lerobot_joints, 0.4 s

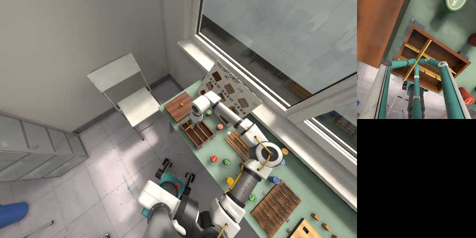R joints 117 15 -100 86 -77 85 2, 562 67 55, -3 -1 -100, -39 -92 2, 0, tips 0 -7 198, 3 3 199, -4 3 199. Torso joints 160. Base. Camera 262 23 905, 31 18 -93, 49 -87 0
{"j1.pos": 117.4, "j2.pos": 15.1, "j3.pos": -100.3, "j4.pos": 86.0, "j5.pos": -76.9, "j6.pos": 85.0, "j7.pos": 2.0, "grip.pos": 0, "thumb_x.pos": 0.0, "thumb_y.pos": -6.6, "thumb_z.pos": 198.1, "index_x.pos": 3.3, "index_y.pos": 3.3, "index_z.pos": 198.6, "middle_x.pos": -3.9, "middle_y.pos": 3.2, "middle_z.pos": 199.0, "t1.pos": 160.2, "forward.pos": 0.0, "left.pos": 0.0, "turn_left.pos": 0.0}

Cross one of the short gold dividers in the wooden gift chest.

{"j1.pos": 116.3, "j2.pos": 15.1, "j3.pos": -100.7, "j4.pos": 85.9, "j5.pos": -77.7, "j6.pos": 84.1, "j7.pos": 1.9, "grip.pos": 23, "thumb_x.pos": 0.0, "thumb_y.pos": 17.7, "thumb_z.pos": 186.9, "index_x.pos": -26.0, "index_y.pos": -14.9, "index_z.pos": 181.0, "middle_x.pos": 27.1, "middle_y.pos": -15.8, "middle_z.pos": 180.4, "t1.pos": 160.2, "forward.pos": 0.1, "left.pos": 0.0, "turn_left.pos": 0.0}
